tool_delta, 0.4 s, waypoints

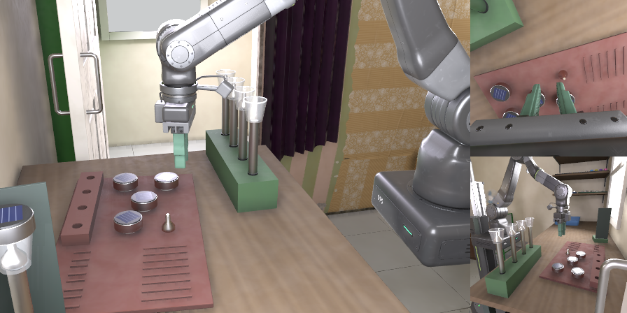R -99 379 880, 0 100 1, -4 1 -100, 25. Camera 527, 1 39 92, 100 -1 0

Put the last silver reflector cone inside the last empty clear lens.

R476538573499500502500
